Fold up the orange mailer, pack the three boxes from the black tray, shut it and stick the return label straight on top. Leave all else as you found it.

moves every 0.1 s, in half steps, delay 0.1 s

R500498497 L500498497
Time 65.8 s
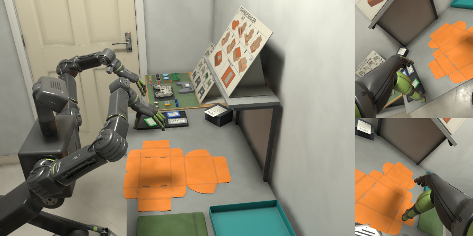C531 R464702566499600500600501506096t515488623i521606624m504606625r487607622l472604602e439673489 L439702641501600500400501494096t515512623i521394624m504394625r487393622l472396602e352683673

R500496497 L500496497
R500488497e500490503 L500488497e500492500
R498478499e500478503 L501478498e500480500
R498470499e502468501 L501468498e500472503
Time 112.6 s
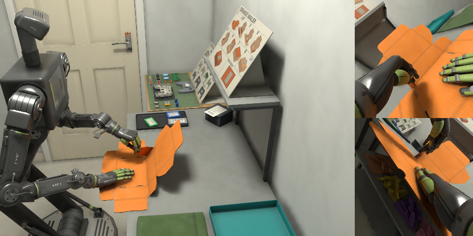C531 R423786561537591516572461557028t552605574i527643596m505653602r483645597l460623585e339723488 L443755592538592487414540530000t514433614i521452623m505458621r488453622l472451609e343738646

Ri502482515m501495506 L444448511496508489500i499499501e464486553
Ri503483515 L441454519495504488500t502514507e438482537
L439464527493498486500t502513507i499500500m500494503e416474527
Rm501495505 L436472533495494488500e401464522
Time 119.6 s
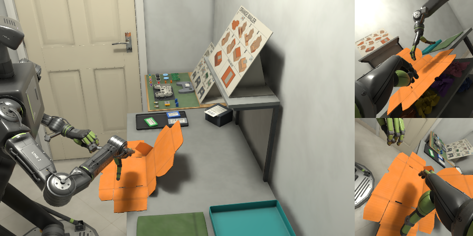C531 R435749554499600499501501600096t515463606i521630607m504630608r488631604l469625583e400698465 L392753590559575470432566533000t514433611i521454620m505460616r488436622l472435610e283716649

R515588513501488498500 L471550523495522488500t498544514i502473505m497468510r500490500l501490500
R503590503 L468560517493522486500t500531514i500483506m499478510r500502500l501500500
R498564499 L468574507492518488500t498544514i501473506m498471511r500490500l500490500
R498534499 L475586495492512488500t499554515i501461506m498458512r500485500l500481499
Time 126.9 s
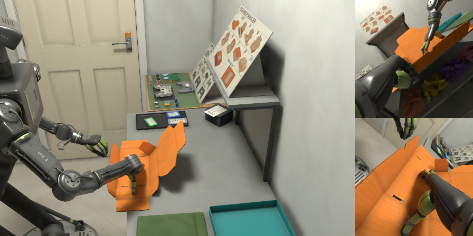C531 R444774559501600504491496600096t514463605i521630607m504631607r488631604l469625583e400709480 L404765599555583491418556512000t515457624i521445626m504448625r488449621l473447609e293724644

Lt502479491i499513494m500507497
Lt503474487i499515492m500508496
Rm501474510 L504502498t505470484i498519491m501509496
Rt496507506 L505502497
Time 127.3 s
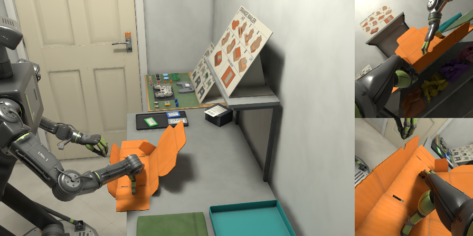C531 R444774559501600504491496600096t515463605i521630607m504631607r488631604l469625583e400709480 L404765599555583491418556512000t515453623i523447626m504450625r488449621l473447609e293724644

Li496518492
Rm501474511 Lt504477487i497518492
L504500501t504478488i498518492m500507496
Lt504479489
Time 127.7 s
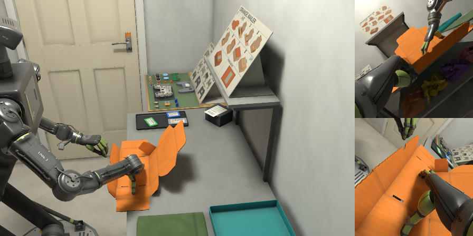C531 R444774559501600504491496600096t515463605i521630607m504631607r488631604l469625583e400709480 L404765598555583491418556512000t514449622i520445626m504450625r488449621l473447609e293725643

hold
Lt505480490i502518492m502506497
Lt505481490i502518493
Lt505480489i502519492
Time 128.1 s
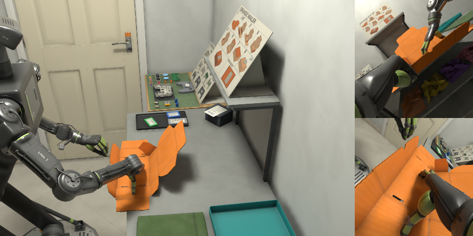C531 R444774559501600504491496600096t515463605i521630607m504631608r488631604l469625583e400709480 L404765599555583491418556512000t513450622i518444626m503451624r488449621l473447609e293725643

Rt495508506 Lt505476487i500520491m500507496
hold
L504500501i494513494m500508496
L509504520500502500500t504484491i496512495m502507497
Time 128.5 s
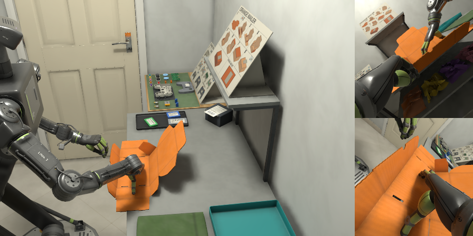C531 R444774559501600504491496600096t515463605i521630607m504631608r488631604l469625583e400709480 L404765599555583491418556512000t514445620i523451624m503451624r488449621l473447609e293725643

L514510545500504497500t504486492i497511495m502506497
R495538488 L516514560498504496500t504489494i498511495m502505497
L514516558498504496500t504488493i499512494m501506497
L511510540t504485492i498513494m501507497
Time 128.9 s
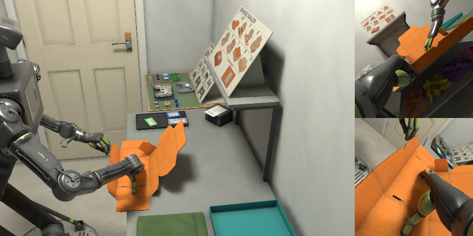C531 R444774559501600504491496600096t514463605i521630607m504631608r488631604l469625583e400709480 L406766607557582490420558514000t514444620i521450625m504450625r488449621l473447609e293723647

Lt505483490i498515493m501508496
Lt505483490i498514493
Rt496508507 Lt505486492i500513494m502507496
hold
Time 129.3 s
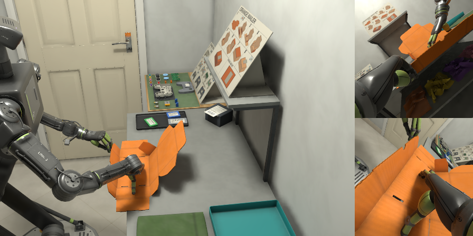C531 R444774559501600504491496600096t514463605i521630607m504631608r488631604l469625583e400709480 L407768612558581489420559515000t513444619i521450625m503450625r488449621l473447609e293722648

Lt504485491i496511495m501507496
Rm501474510 Lt504483490i497513494m501508496
hold
Lt505485491m502507496
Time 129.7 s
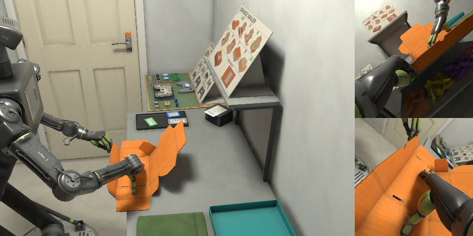C531 R444774559501600504491496600096t515463605i521630607m504631608r488631604l469625583e400709480 L407768612558581489420559515000t513443619i520450624m503450625r488449621l473447609e292722648

Lt506487493i501513494m502508496
Lt506486492
Lt506485491i500514493
Li498513494
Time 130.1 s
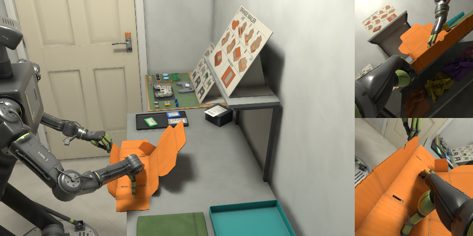C531 R444774559501600504491496600096t515463605i521630607m504631608r488631604l469625583e400709480 L407768612558581489420559515000t513442619i521451624m503450625r488449621l473447609e292722648

Lm501508496
Lt505484491i499513494
Lt505486492i499513494m502507496
Rt496509507 Lt505488494i499511495
Li501512495
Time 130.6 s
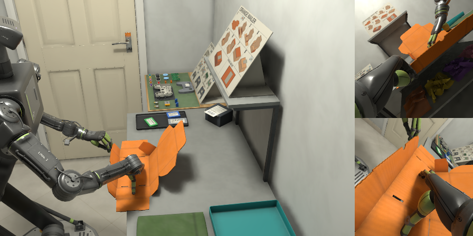C531 R444774559501600504491496600096t515463605i521630607m504631608r488631604l469625583e400709480 L407768612558581489420559515000t512442618i518451624m502449625r488449621l473447609e292722648

Lt506485491i501514493m502509495
Lt506486491i500513493
Li499513494
Lt506484490i499514494
Le494504485
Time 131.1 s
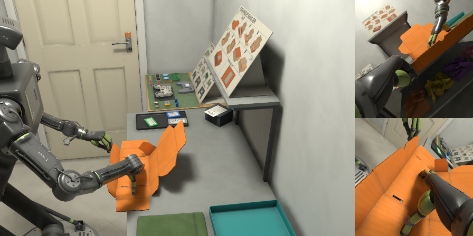C531 R444774559501600504491496600096t515463605i521630607m504631608r488631604l469625583e400709480 L407768612558581489420559515000t513442618i521451624m503450625r488449621l473447609e292722648

hold
Lt505487492i499513494e491506477
Lt505487493i500512494m502507496
Le492506478
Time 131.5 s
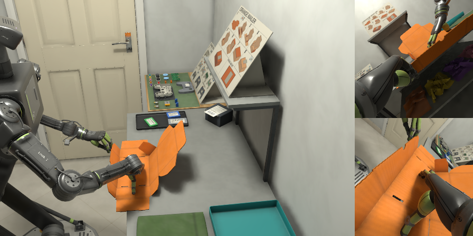C531 R444774559501600504491496600096t515463605i521630607m504631608r488631604l469625583e400709480 L407768612558581489420559514000t514442618i524453624m503451624r488449621l473447609e291723644

L504500501t503487492i495507496
Rm501474510 Lt503486492m501507497e494504482
Lt504486491i496508496
Lt505486491i498511494
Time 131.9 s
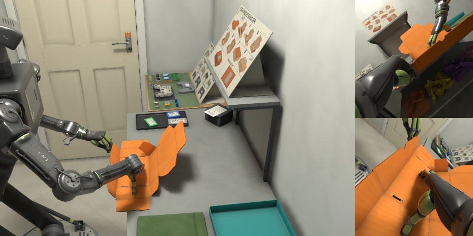C531 R444774559501600504491496600096t515463605i521630607m504630608r488631604l469625583e400709480 L407768612558581489420559514000t513440617i521453623m504451624r488449621l473447609e290724641

Lt505488493i498510495m501506496e496502483
L504500501500500500500t504489493
Lt505487492i498511495m501507496
hold
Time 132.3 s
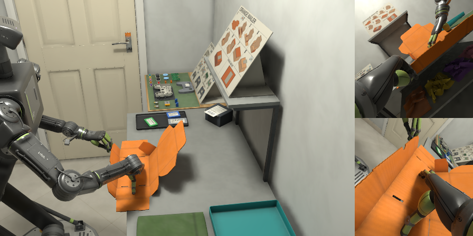C531 R444774559501600504491496600096t515463605i521630607m504630608r488631604l469625583e400709480 L407768612558581489420559515000t512440617i519454623m503451624r488449621l473447609e289725638

hold
L504500498t504489493i497508496
Lt504491494i496506497m501505497
L510498500i496505497
Rt496510507 L529490503500506503500t504490494i496507497m501505498
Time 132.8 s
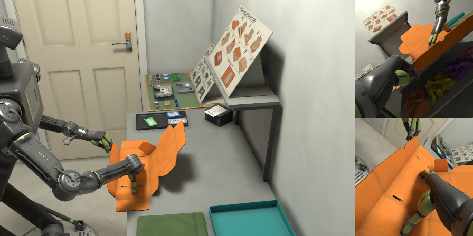C531 R444774559501600504491496600096t515463605i521630607m504630608r488631604l469625583e400709480 L407768612558581489420559515000t515438617i523456622m504453623r488449621l473447609e289725638

L545484506501514506500t505488493i498510494m501505497
L549482507502520507500i499511494
L543486504504524508500t505491494i499510495m502505497
L537488499502528510500t505489493m501505498
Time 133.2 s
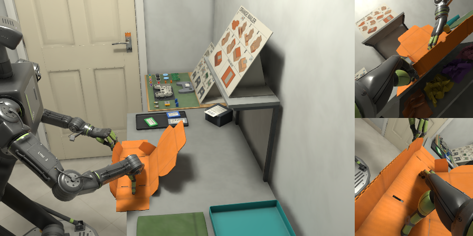C531 R444774559501600504491496600096t514463605i521630607m504630608r488631604l469625583e400709480 L414765613554583485421556523000t513437616i522456622m503453623r488449621l473447609e300724650

Rt497510508 L531492497504530511500m501505498
L529494496505532512500
L526494493505532512500t505491495i498508496
L524496493507528514500
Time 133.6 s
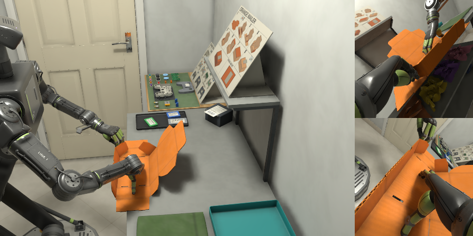C531 R444774559501600504491496600096t514463605i521630607m504630608r488631604l469625583e400709480 L421762612543587476424549542000t514437616i522455623m504453623r488449621l473447609e320714672

L522496492508526512500t504492495m501504498
L519494490505522512500t505489493i498510495m501505497r500504500l500504500e587436530
Rt497510508 L517492486501520514500e580440519
L516492484501518514500e582436510
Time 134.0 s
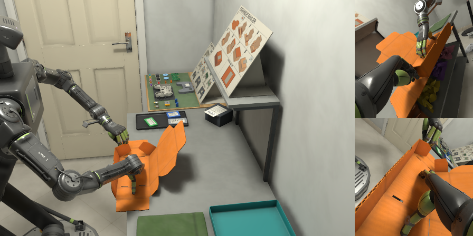C531 R444774559501600504491496600096t515463605i521630607m504630608r488631604l469625583e400709480 L424762610530592474430540559000t513437616i521455623m504453623r488450621l473448609e341698682

L514492486501516514500e580432504
L511494486503514513500e572438497
L512496489505510512500t506489494e550464492
L510496488504510514500e523496491
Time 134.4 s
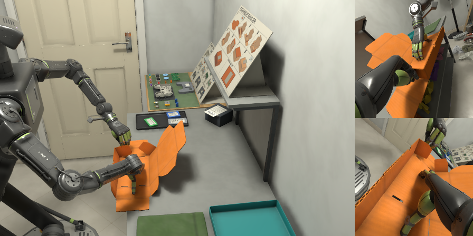C531 R445774559501600504491496600096t515463605i521630607m505630608r488631604l469625583e400709480 L426760607518594472434533568000t512437616i520455623m503454622r488453621l473451609e357685683

Rm500475511 L509494476503516515500e519512487
Rt496510508 L506492464505522519500e533512478
L501496454509522520500
L494500451509520518500t506493496i500508496m501503499
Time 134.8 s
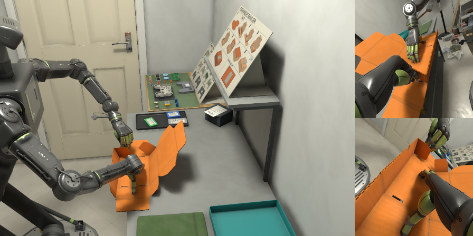C531 R444774559501600504491496599096t515463605i521630607m504630608r488631604l469625583e400709480 L427759603504597474439523576000t512437616i520455623m503454622r488453621l473451609e363685680

Rm500476510 L483508452508516512500t504503502i500503499m501500501r500496500l500496500
L476514454506514508500t504502501i500503499
L480512468505508504500t504500500i499504498m501501499
Lt504498499i499506497m501502499
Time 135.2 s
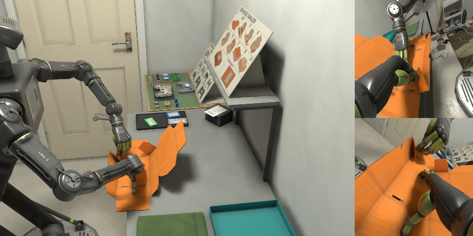C531 R444774559501600505491496599096t515463605i521630607m504630608r488631604l469625583e400709480 L423761593491598481448512585000t513437616i521454623m504453623r488450621l473448609e372685675

L507494501504498493500t504493496i499509495m501503498
L521484507509492479500t505489493i499511494m501505498
Rt496511508 L528464507508488475500i498510495
L534442510501484480500i498508496
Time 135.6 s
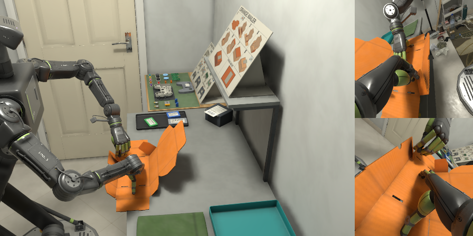C531 R444774559501600505491496599096t515463605i521630607m504630608r488631604l469625583e400709480 L424760592498599485448512584000t514437616i522456622m504453623r488449621l473447609e373683675

L530434517497480485500t505494496i499506497m501503498l500499500
Rt496511508 L521436525492478488500t504506503i500501500m500498501r500499500
L499458533489476488500t502528508i501483503m500484503r500493500l499491500
L474486541489474485500t501529509i501482504m499484504r500492500l499492500
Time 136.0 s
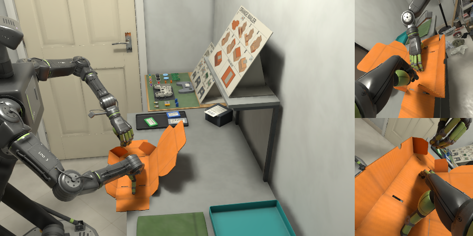C531 R444774559501600505491496599096t515463605i521630607m504630608r488631604l469625583e400709480 L430746596514598484438521576000t513437615i520455622m504455622r488449621l473446609e367681680

L458506548489472485500t501529509i501482503m500482504r500489500l500489500
Rm500477509 L454512550487472484500t499542511i501477504m499479505r500487500l500485500
L456512547490474484500t501532511i501479505m499480506r500491500l500492500e396526516
Rm500477509 L459514544491476485500t498545511i502467506m498471506r500488500l500485500e406514511
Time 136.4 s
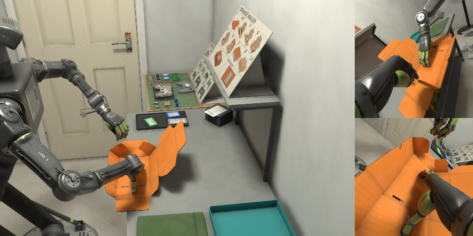C531 R444774559501600505491496599096t515463605i521630607m504630608r488631604l469625583e400709480 L422745606529594479428535559000t514438613i521455619m504452619r488437621l472433609e345688686

L463512542490476487500t500532512i500481507m499486506r500501500l500503500e411514502
L464512540490476487500t499543511i500471506m501481504r500494500l500493500e414512497
L464514538493478486500t503531502i499477500m502480501r500485501l500484499e420510494
L463514539493478486500t502512501i500491500m501490501r500492500l500493500e421508489
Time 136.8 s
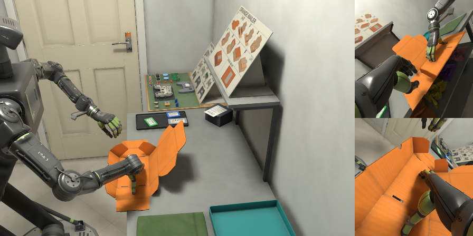C531 R444774559501600505491496599096t514463605i521630607m504630608r488631604l469625583e400709480 L414747616543588479423548542025t513472624i521432626m503432625r487430621l472426610e325691687

L463514542490476487500t502514500i500487500m500485500r500486500l500490498e422504485
Rt497511508 L467512537490478487500t501517500i500484500m500483500r500483499l500489496e433504484
L483506520l500487496e462502489
Rm501478509 L499504504498496499500r500490499
